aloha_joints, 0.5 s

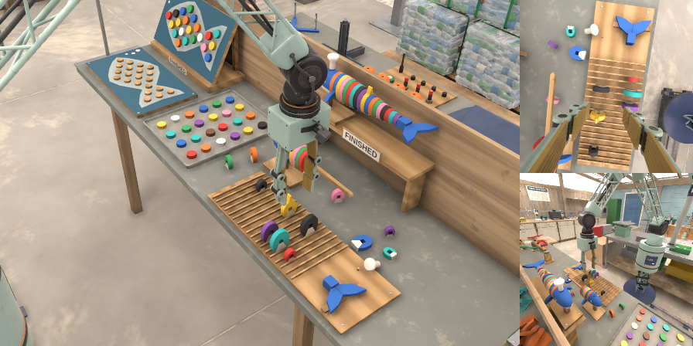R joints 44 44 98 1 38 74, 613 -562 143, 2 1 -100, -87 49 -1, 73. Torso joints 187. Base. Camera -346 -917 1027, 70 33 -63, 43 -90 0
[0.773, 0.764, 1.713, 0.026, 0.659, 1.289, 0.42, 0.187, 0.000, 0.000, 0.000]

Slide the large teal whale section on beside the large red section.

[0.859, 0.761, 1.848, 0.005, 0.535, 1.220, 0.42, 0.187, 0.000, 0.000, 0.000]
